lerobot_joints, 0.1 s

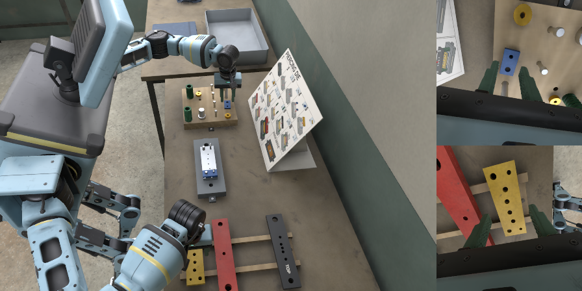R joints 114 73 -89 125 87 -88 142, 405 -340 886, 0 0 -100, -100 0 0, 66. L joints 113 46 -83 80 86 -92 -62, 593 327 894, 0 0 -100, -100 10 0, 36. Torso joints 383. Base. Camera 446 -709 1757, 7 66 -75, 99 -11 -1
{"right_j1.pos": 114.4, "right_j2.pos": 73.3, "right_j3.pos": -89.0, "right_j4.pos": 125.1, "right_j5.pos": 87.3, "right_j6.pos": -88.2, "right_j7.pos": 141.7, "right_grip.pos": 60, "left_j1.pos": 113.0, "left_j2.pos": 45.9, "left_j3.pos": -83.0, "left_j4.pos": 79.6, "left_j5.pos": 85.5, "left_j6.pos": -92.2, "left_j7.pos": -62.2, "left_grip.pos": 33, "t1.pos": 383.4, "forward.pos": 0.0, "left.pos": 0.0, "turn_left.pos": 0.0}

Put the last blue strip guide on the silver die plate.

{"right_j1.pos": 114.4, "right_j2.pos": 73.3, "right_j3.pos": -89.0, "right_j4.pos": 125.1, "right_j5.pos": 87.3, "right_j6.pos": -88.2, "right_j7.pos": 141.7, "right_grip.pos": 60, "left_j1.pos": 112.7, "left_j2.pos": 45.9, "left_j3.pos": -83.0, "left_j4.pos": 79.6, "left_j5.pos": 85.4, "left_j6.pos": -91.9, "left_j7.pos": -62.7, "left_grip.pos": 38, "t1.pos": 383.4, "forward.pos": 0.1, "left.pos": 0.0, "turn_left.pos": 0.0}
